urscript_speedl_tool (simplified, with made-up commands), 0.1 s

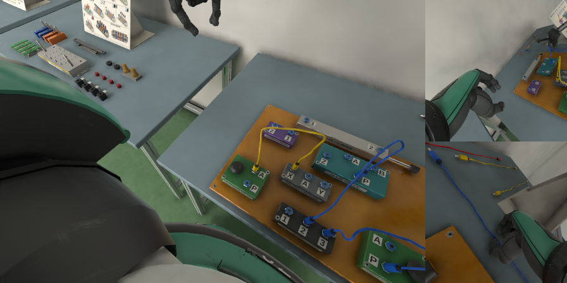R 606 522 114, 0 100 -1, 98 0 -21, 6, tips 17 32 106, 18 62 107, 6 44 74, -10 40 66, -22 39 60. L -29 182 424, 30 95 -6, -89 26 -37, 31, tips 15 -24 124, 24 -70 126, 6 -70 126, -10 -40 66, -21 -39 60. Base. Head 35 52. Camera 1317, -4 83 55, 100 5 0

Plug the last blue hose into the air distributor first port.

right: speedl(in_tool([0.000, 0.000, 0.000, 0.00, 0.00, 0.00]), a=5)
right: rq_move(243)
right: set_thumb([-0.003, 0.020, 0.004])
right: set_index([0.007, -0.017, 0.002])
right: set_middle([0.000, 0.000, 0.000])
right: set_ring([0.000, 0.000, 0.000])
right: set_little([0.000, 0.000, 0.000])
left: speedl(in_tool([0.000, 0.000, 0.000, 0.00, 0.00, 0.00]), a=5)
left: rq_move(174)
left: set_thumb([0.000, 0.000, 0.000])
left: set_index([0.000, 0.000, 0.000])
left: set_middle([0.000, 0.000, 0.000])
left: set_ring([0.000, 0.000, 0.000])
left: set_little([0.000, 0.000, 0.000])
set_base([0.000, 0.000, 0.00])
set_head([0.00, 0.00])
